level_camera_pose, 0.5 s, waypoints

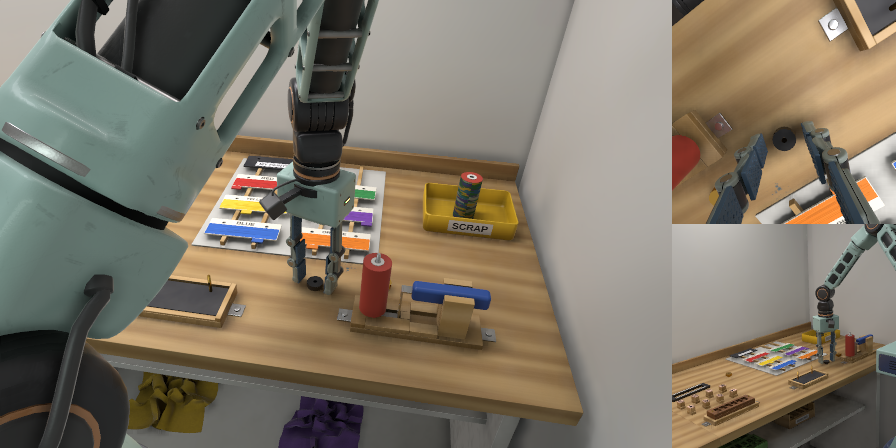R -14 511 580, 0 100 0, -89 0 45, 44. Base. Camera 541, 2 58 81, 100 -4 0
R496628395500600500411500545044 B500500500

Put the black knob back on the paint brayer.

R496629395500600500411500545014
